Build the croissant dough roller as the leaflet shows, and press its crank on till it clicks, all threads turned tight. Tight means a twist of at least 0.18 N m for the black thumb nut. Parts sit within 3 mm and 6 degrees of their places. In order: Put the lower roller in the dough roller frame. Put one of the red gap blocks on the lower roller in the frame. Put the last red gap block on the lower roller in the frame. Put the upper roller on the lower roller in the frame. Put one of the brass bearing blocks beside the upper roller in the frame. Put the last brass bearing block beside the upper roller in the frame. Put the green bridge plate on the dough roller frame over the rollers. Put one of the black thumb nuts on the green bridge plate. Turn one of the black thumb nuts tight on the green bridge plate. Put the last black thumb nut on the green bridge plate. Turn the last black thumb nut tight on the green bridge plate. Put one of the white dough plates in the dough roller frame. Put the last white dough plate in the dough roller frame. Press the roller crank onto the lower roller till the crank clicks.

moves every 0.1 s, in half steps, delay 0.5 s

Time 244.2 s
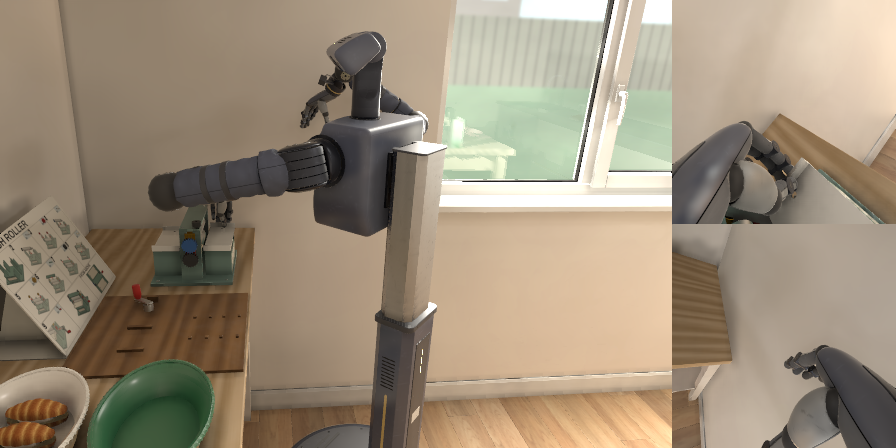C520 R485578710500600500419500558096t515488623i521606624m504606625r487607622l472604602e571574710 L414650656503599511473512404000t516460623i521445626m506450625r488455621l473451609e402592550

L496506501490496501500m502514491
L496508501490496501500
L496510501492498499500
L498510500m500512493
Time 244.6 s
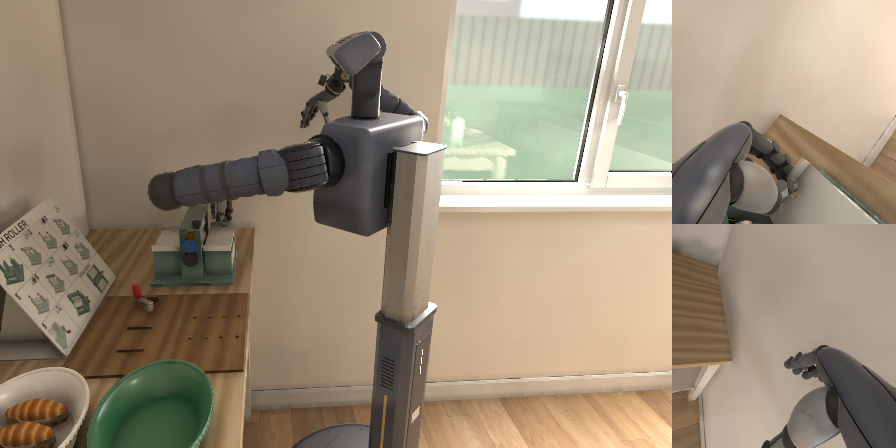C520 R485578710500600500419500558096t515488623i521606624m504606625r487607622l472604602e571574710 L414650656503599511473512404000t516460623i521445626m504450625r488455621l473451609e402592550

L500510498
L498508498502498500500m499511494
L497504496504494501500
L499500496502492502500e497494492
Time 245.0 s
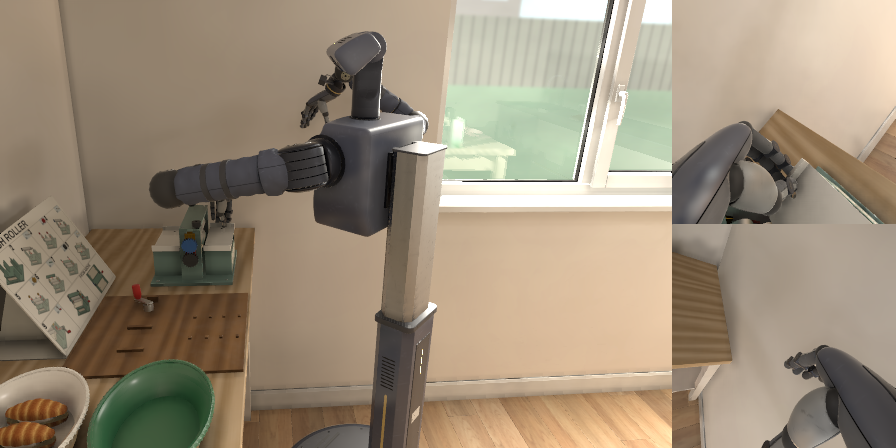C520 R485578710500600500419500558096t515488623i521606624m504606625r487607622l472604602e571574710 L413651657503600505476506403000t516460623i521445626m505450624r488455621l473451609e402592553

L501500496502494500500
L502500496502500500500
L502500496502504500500
L504500497500508500500
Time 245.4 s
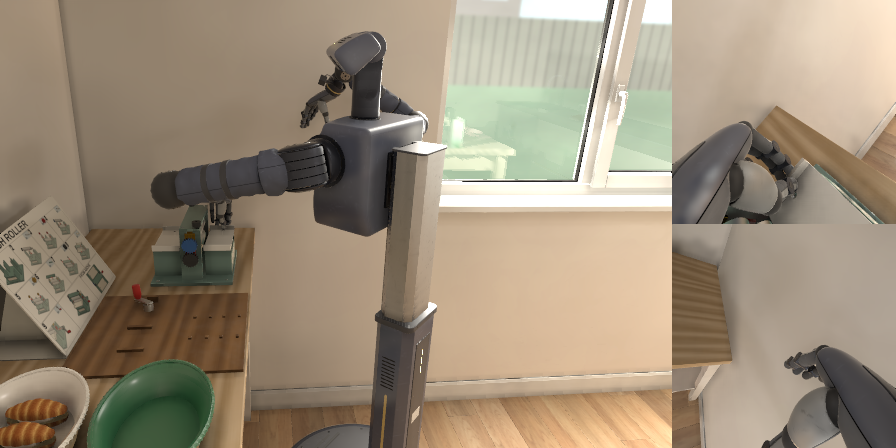C520 R485578710500600500419500558096t515488623i521606624m504606625r487607622l472604602e571574710 L413653657504600505477506403000t516460623i521445626m507449625r488455621l473451609e402593553

L502500498500508500500
L502500498502508500500
L502498500502510500500
L500498500502510500500
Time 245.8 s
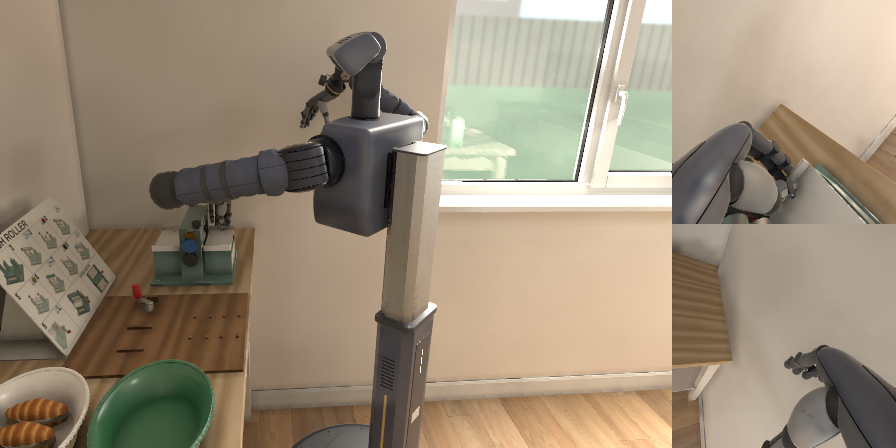C520 R485578710500600500419500559096t515488623i521606624m504606625r487607622l472604602e571574710 L413653657503600507480508402000t516460623i521445626m505449625r488454621l473451609e402592552

L500498498502508500500
hold
L501500496
L501498496500500500500
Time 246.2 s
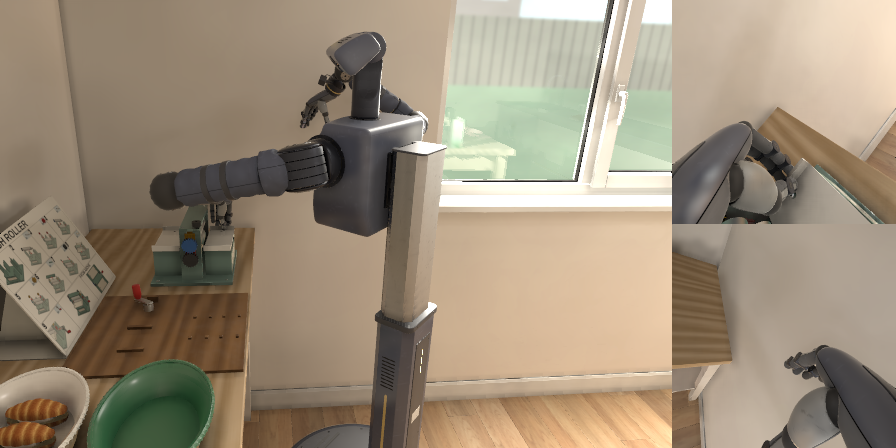C520 R485578710500600500419500558096t515488623i521606624m504606625r487607622l472604602e571574710 L413653657503600508474508404000t516460623i521445626m505449625r488455621l473451609e402593552

hold
hold
L500498498496496499500e497486508
L500498500490490499500t498462477m500512493
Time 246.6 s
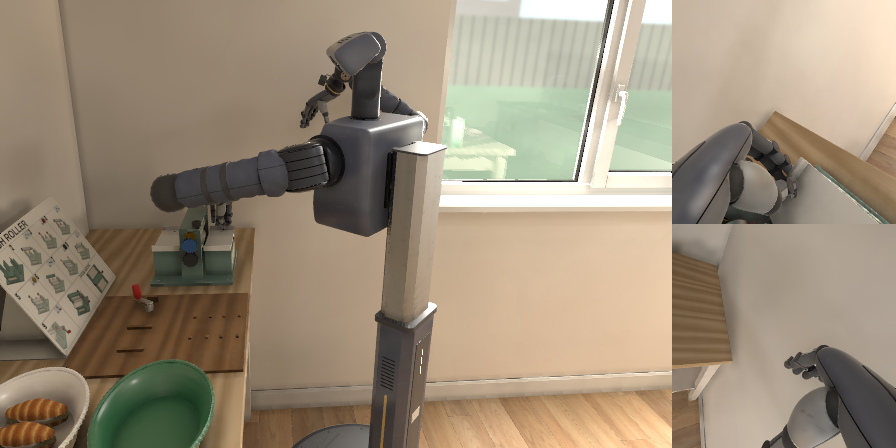C520 R485578710500600500419500558096t515488623i521606624m504606625r487607622l472604602e571574710 L413653657503600509471509405000t516460623i521444626m505450625r488455620l473451609e402594552

L496500499494486499500
L494500497500486502500
L497500496502486502500t499461477m503513492
L499500494502488500500
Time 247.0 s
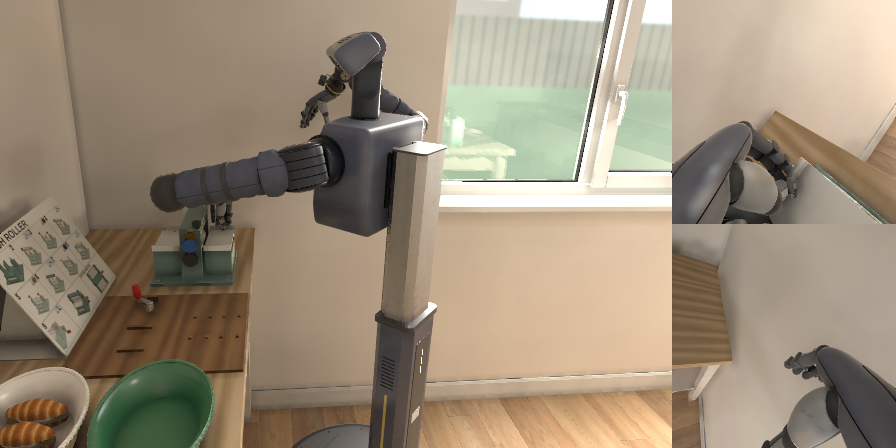C520 R485578710500600500419500558096t515488623i521606624m504606625r487607622l472604602e571574710 L413653657503600508472509405000t516460623i521444626m505450625r488455620l473451609e402594552

L501500494502498500500
L505500495502510500500
L506500497502514500500
L504500499500516500500
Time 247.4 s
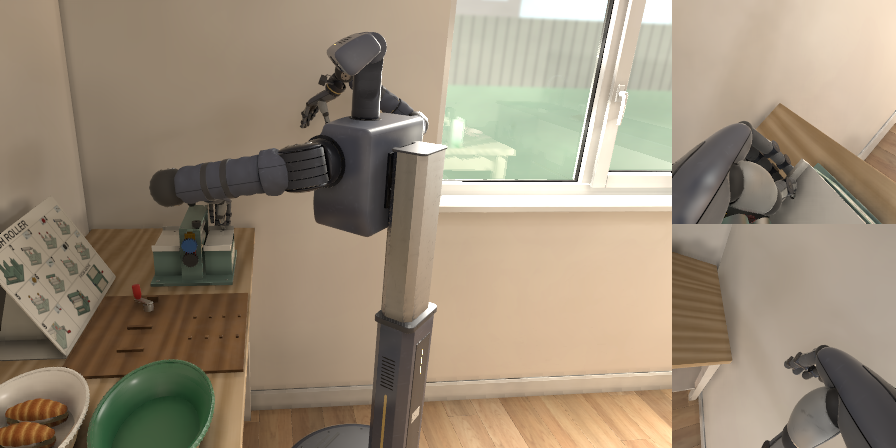C520 R485578710500600500419500559096t515488623i521606624m504606625r487607622l472604602e571574710 L413653657503600506481506402000t515460623i521445626m502450625r488454621l473451609e402591553

L502500500500516500500
L502500500500516500500
L500500500502516500500i498532481m501512493
L498500498502514498500
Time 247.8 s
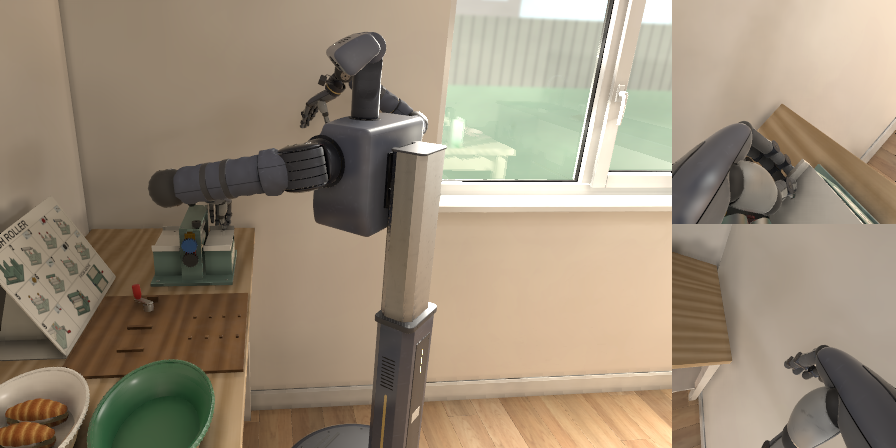C520 R485578710500600500419500558096t515488623i521606624m504606625r487607622l472604602e571574710 L413653657502600508479508402000t515460623i521445626m504449625r488454621l473451609e402591552

L499498496r500500501
L501498496502500500500
L502498496m501511494r500501499
hold
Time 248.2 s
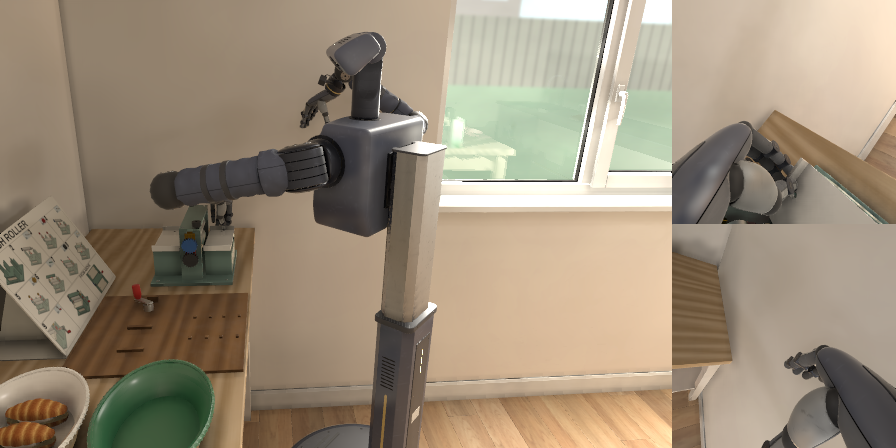C520 R485578710500600500419500558096t515488623i521606624m504606625r487607622l472604602e571574710 L413653657503600508470508405000t516461623i520445626m504451624r488455620l473451609e402593553

hold
L501492496
L501486496m502512493e496484499
L501482496e496484501
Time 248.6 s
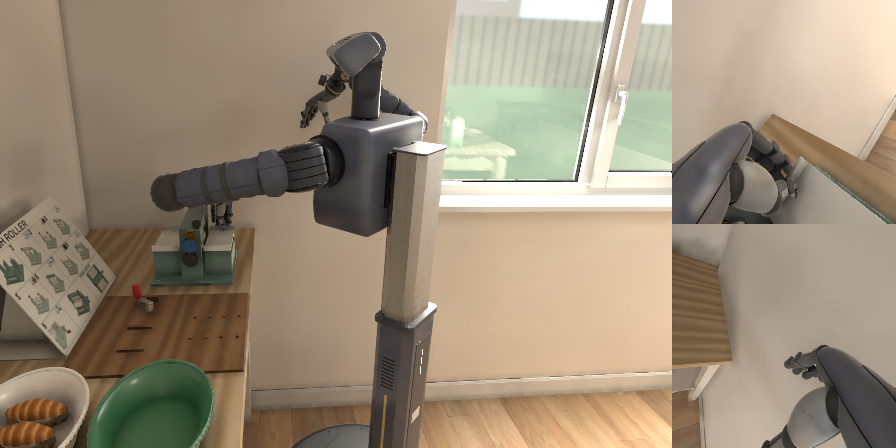C520 R485578710500600500419500558096t515488623i521606624m504606625r487607622l472604602e571574710 L413653657504600509467510406000t516460623i520444626m504451625r488456621l473451609e402594552

L501482496
Lm500510494
L498496498
Lm501511493
